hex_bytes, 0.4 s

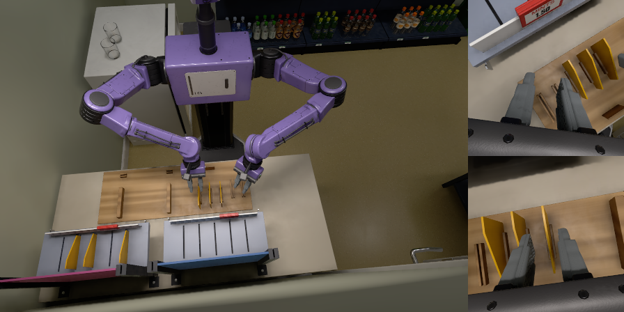R -149 1069 353, 5 87 -50, -99 0 -10, 31. L 39 972 327, -25 88 -39, -81 3 58, 29. Base. Camera 1205, 1 90 43, 100 -1 0

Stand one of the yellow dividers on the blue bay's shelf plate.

8017FA803800800800AAE5E67B09149B083C4B6AAB800800800
